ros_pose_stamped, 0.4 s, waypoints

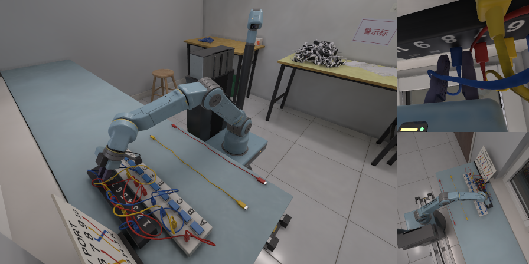R -14 -720 57, 0 -59 -80, 100 0 -1, 19. Base. Camera 478 -782 555, -55 58 -60, 72 70 2
pose: {position: {x: -0.0136, y: -0.7202, z: 0.0574}, orientation: {x: 0.670, y: 0.673, z: -0.222, w: 0.219}}
gripper: {position: 0.0189}
base: {forward: 0.0000, left: 0.0000, turn_left: 0.000}

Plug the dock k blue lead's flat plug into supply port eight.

pose: {position: {x: -0.0133, y: -0.7023, z: 0.0788}, orientation: {x: 0.670, y: 0.673, z: -0.222, w: 0.219}}
base: {forward: -0.0001, left: 0.0000, turn_left: 0.000}
